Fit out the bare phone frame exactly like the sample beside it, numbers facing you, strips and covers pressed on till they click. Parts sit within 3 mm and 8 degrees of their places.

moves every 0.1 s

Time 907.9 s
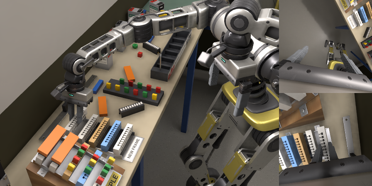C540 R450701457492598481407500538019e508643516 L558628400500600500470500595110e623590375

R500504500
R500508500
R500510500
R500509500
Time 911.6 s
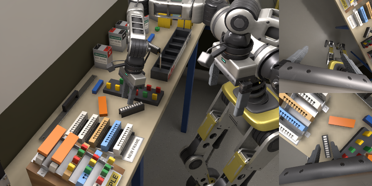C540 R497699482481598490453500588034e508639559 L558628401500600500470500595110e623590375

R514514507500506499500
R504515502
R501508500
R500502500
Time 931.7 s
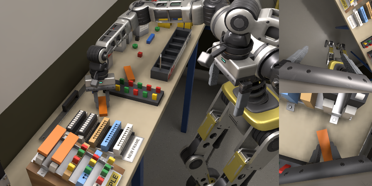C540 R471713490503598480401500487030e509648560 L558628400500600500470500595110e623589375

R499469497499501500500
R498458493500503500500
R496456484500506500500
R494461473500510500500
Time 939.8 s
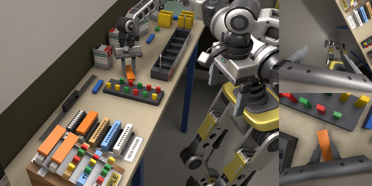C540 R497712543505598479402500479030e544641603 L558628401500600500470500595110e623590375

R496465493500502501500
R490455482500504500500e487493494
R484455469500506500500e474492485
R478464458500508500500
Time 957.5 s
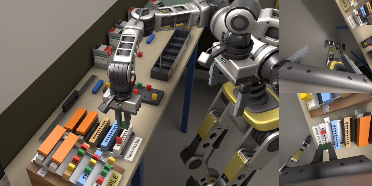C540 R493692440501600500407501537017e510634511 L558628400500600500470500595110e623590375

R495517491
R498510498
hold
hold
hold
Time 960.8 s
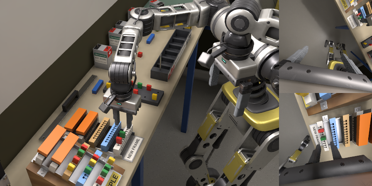C540 R493693446500600501407499537032e509635513 L558628400500600500470500595110e623590375

R511494559
R512497561499500499500
R513499561
R513500562
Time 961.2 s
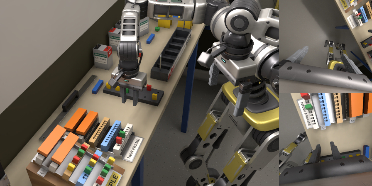C540 R499691472500600500407500537032e505633541 L558628400500600500470500595110e623590375

R512501562
R512502561
R512504561
R512506560
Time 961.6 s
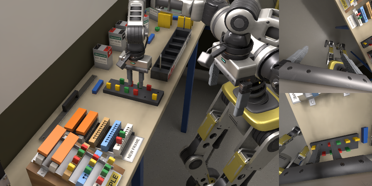C540 R504692498500600500407500537032e511634567 L558628400500600500470500595110e623590375

R511511555
R509516546
R506520528
R503521511e506505509
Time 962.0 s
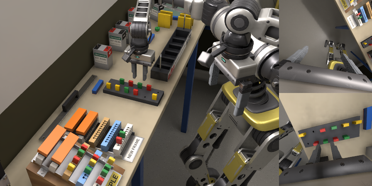C540 R508699515500600500407500537032e522637585 L558628401500600500470500595110e623590375

R500514502500500500500e501502502
hold
R500500500
hold
R500500500
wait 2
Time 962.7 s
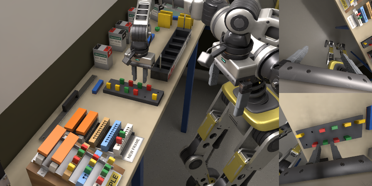C540 R508701515500600500407500537032e522638585 L558628400500600500470500595110e623590375

R500509500
R500518500
R500518500
R500513499
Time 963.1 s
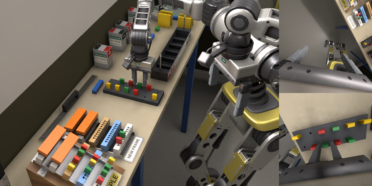C540 R508707515500600500407500537032e522640585 L558628401500600500470500595110e623590375

R500507500
R500502500
hold
hold
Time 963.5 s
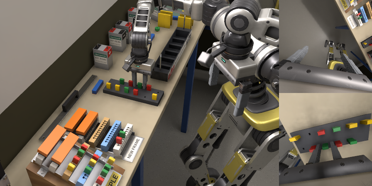C540 R508709515500600500407500537032e522640584 L558628401500600500470500595110e623590375

R500500500500501500468
hold
hold
hold
R500493500
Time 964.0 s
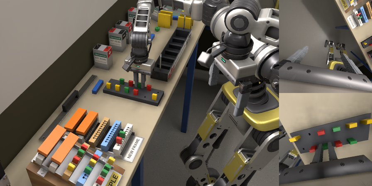C540 R508709515500600500408500538017e522640584 L558628400500600500470500595110e623590375

R500479499
R498467490
R495461475
R492466460e476484463
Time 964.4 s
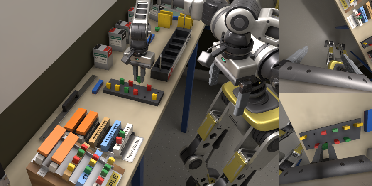C540 R507696510500600500408500538017e519636581 L558628401500600500470500595110e623590375

R491477449e473485451
R490488443
R489494441
R489498440
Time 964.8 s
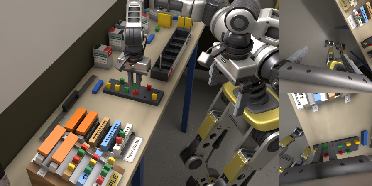C540 R502689486501600500408500538017e508632558 L558628400500600500470500595110e623590375

R489500440
R489501441
R488502441
R489504443
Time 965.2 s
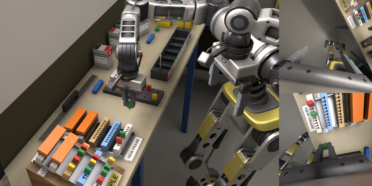C540 R497689461501600500408501538017e505633532 L558628401500600500470500595110e623590375

R490506448500499501500
R492510461
R495516479499500501500
R496516493
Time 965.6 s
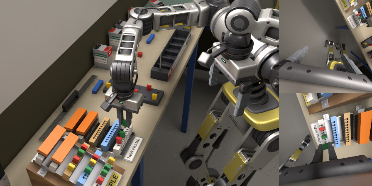C540 R494692444501600501407500537017e508635514 L558628400500600500470500595110e623590375

R498509500
R499503500
hold
hold
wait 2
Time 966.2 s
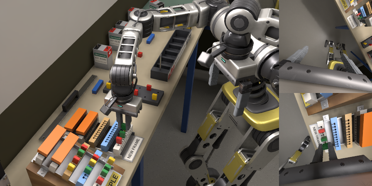C540 R494696443500600500407500538017e508637514 L558628400500600500470500595110e623590375

hold
R500502500501500500500
R500505500
R501508500
R500509500
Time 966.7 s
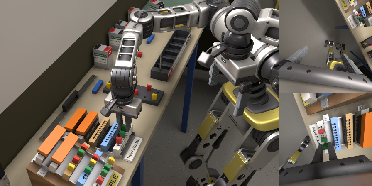C540 R494698443500600501407500538017e509638513 L558628400500600500470500595110e623590375

R500511501
R500512501
R500514501
R500515501
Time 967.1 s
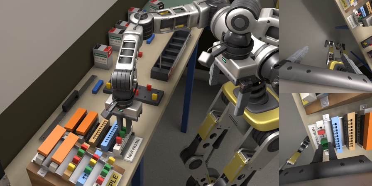C540 R494701443500600500407500538017e509639514 L558628401500600500470500595110e623590375

R500514501
hold
R500508501
R500502501
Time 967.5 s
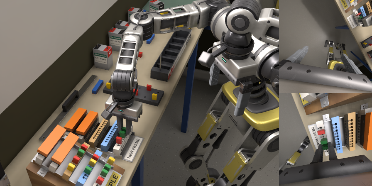C540 R494701443500600500407499538017e509639514 L558628401500600500470500595110e623590375

R500501501
hold
hold
hold
R500501501501500500515
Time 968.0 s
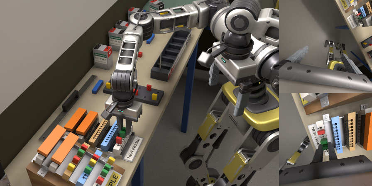C540 R494701443500600501407500538017e509639514 L558628400500600500470500595110e623590375

hold
hold
hold
R500498499
R500488499
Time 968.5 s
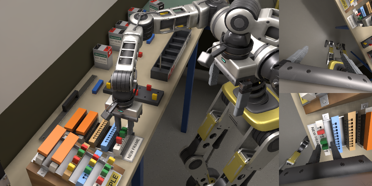C540 R494701444500600501407499538032e509639513 L558628401500600500470500595110e623590375

R501478502
R508479517
R516485532
R521492541
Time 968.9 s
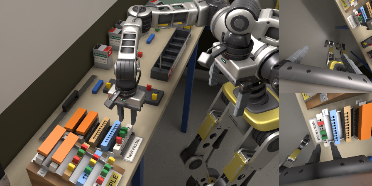C540 R497693450499600501407499538032e507635521 L558628400500600500470500595110e623590375

R523496544
R523499545500500499500e497493546
R523500545e499495545 Le500499500
R524501545500500499500
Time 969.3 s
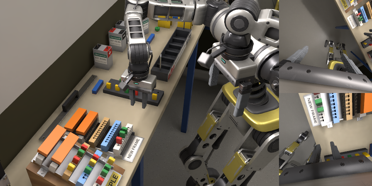C540 R507692469500600501407499538032e505632541 L558628400500600500470500595110e623590375

R524501544
R523504544
R522506543
R520511539
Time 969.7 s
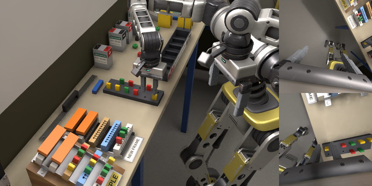C540 R517693488500600500407500538032e508633559 L558628400500600500470500595110e623590375

R517516532
R510519518
R503518506
R500511501500500500500
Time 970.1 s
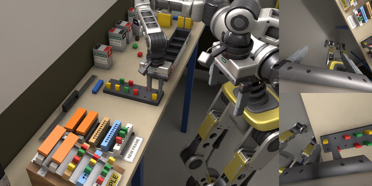C540 R522700497500600500407500538032e511637567 L558628401500600500470500595110e623590375

R500504500
hold
hold
hold
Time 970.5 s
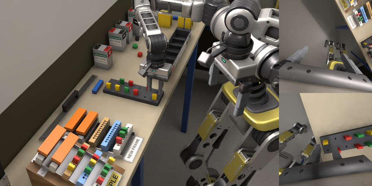C540 R522701497500600500407500538032e511638567 L558628400500600500470500595110e623590375

R500509500
R500518500
R500519500
R499514499
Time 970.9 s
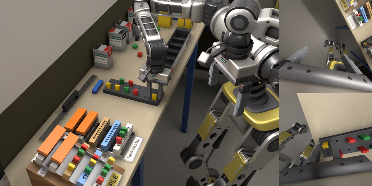C540 R522708497500600500407500538032e511641567 L558628401500600500470500595110e623590375

R500507500
R500502500
hold
hold
R500500500500500500468
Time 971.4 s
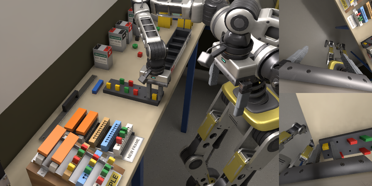C540 R522709496500600500407500538032e511642567 L558628401500600500470500595110e623590375

hold
hold
hold
R500494500
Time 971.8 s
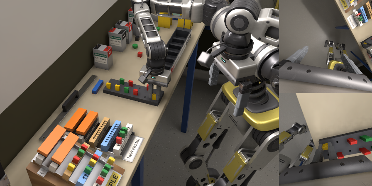C540 R522709496500600500407500538017e511642567 L558628400500600500470500595110e623590375

R500484500e499487501
R497473496e498484498
R494464489e497482493
R489465479e494481481
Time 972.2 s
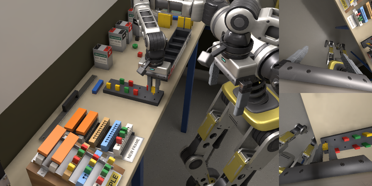C540 R520696493500600500407500538017e510635565 L558628401500600500470500595110e623589375

R484475469e491487470
R480484462
R478491459
R478497458
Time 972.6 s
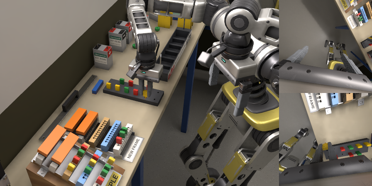C540 R513690479500600501407500538017e506632551 L558628401500600500470500595110e623590375

R478499458
R478501458
R477502458
R478503460
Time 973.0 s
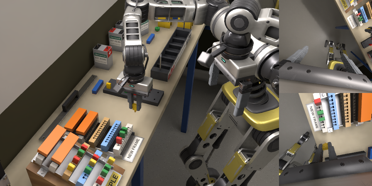C540 R502690459501600501407500538017e505632533 L558628401500600500470500595110e623590375

R480505464
R486509474
R492515487
R497514497
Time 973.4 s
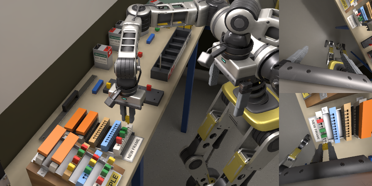C540 R497695450500600500407500538017e507635521 L558628400500600500470500595110e623590375

R499507500
hold
hold
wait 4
R500503500501499500500
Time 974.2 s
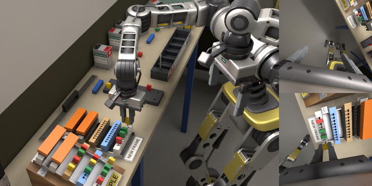C540 R496696450500600500407500538017e507636521 L558628400500600500470500595110e623590375

R500507500
R500509500501500499500
R500509500
R500510500
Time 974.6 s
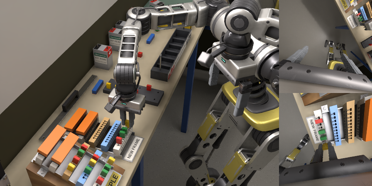C540 R496699450501600501407500537017e507637520 L558628401500600500470500595110e623590375

R500512500
R500514500
R500515500
R500515500
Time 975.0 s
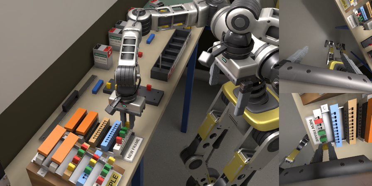C540 R497701450500600501407500537017e507639520 L558628401500600500470500595110e623590375

hold
R500508500
R500502500
R500501500
R500500500
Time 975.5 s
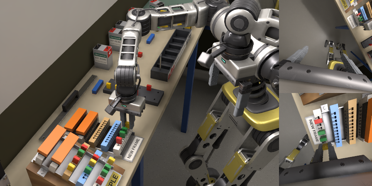C540 R496701450501600502407500537017e507639520 L558628400500600500470500595110e623590375

hold
hold
R500500500500500500515
hold
hold
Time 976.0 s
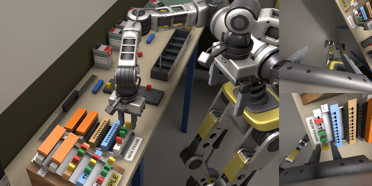C540 R496701450501600502407500537032e507639520 L558628400500600500470500595110e623590375

hold
R500494500
R500484500
R499479510
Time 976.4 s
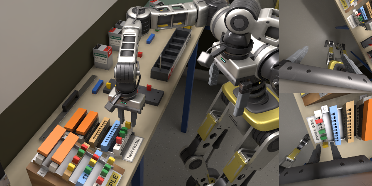C540 R497697450501600501407500537032e507637520 L558628400500600500470500595110e623590375

R498482527
R497488540
R498495546
R498498548500500500500
